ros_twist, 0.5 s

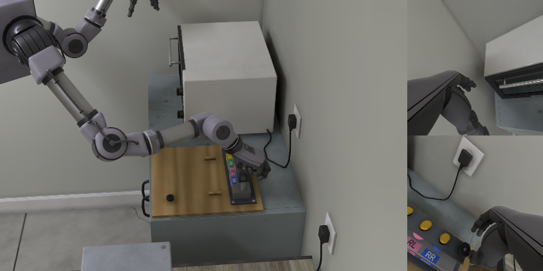R 519 -623 100, 0 -1 -100, 87 -50 0, 36, tips 8 24 123, 23 75 125, 5 75 125, -11 40 66, -27 38 59. L 617 191 327, 0 0 -100, -100 0 0, 96, tips 15 12 123, 26 -105 124, 5 -106 125, -16 -106 122, -40 -102 103. Base. Camera -440 -1766 1354, 45 66 -59, 82 -57 0

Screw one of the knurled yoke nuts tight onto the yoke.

right_twist: {linear: {x: -0.026, y: 0.023, z: 0.000}, angular: {x: 0.00, y: 0.00, z: 0.00}}
right_gripper: {position: 0.045}
right_thumb: {thumb_x: 0.006, thumb_y: 0.004, thumb_z: -0.001}
right_index: {index_x: 0.000, index_y: 0.000, index_z: 0.000}
right_middle: {middle_x: 0.000, middle_y: 0.000, middle_z: 0.000}
right_ring: {ring_x: 0.000, ring_y: 0.000, ring_z: 0.000}
right_little: {little_x: 0.000, little_y: 0.000, little_z: 0.000}
left_twist: {linear: {x: 0.000, y: 0.000, z: 0.000}, angular: {x: 0.00, y: 0.00, z: 0.00}}
left_gripper: {position: 0.096}
left_thumb: {thumb_x: 0.000, thumb_y: 0.000, thumb_z: 0.000}
left_index: {index_x: 0.000, index_y: 0.000, index_z: 0.000}
left_middle: {middle_x: 0.000, middle_y: 0.000, middle_z: 0.000}
left_ring: {ring_x: 0.000, ring_y: 0.000, ring_z: 0.000}
left_little: {little_x: 0.000, little_y: 0.000, little_z: 0.000}
cmd_vel: {linear: {x: 0.000, y: 0.001}, angular: {z: 0.002}}
